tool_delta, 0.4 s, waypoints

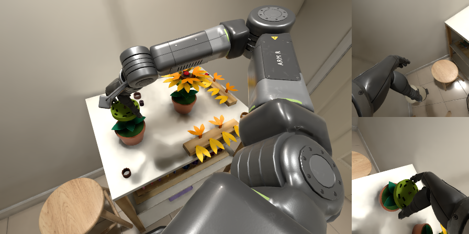R -154 397 391, 8 99 13, -85 0 52, 96, tips 16 -13 123, 23 106 124, 6 106 125, -10 41 63, -22 40 57. L -468 270 4, 0 100 1, 60 0 -80, 96, tips 15 12 123, 21 -106 124, 4 -106 125, -13 -107 122, -28 -104 102. Base. Head -47 46. Camera 1365, 3 74 67, 100 -4 0

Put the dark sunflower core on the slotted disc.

R497500480t499503501i500494501m500497500r500499503l501499502 L500499500499500500500 B500501500 E501500
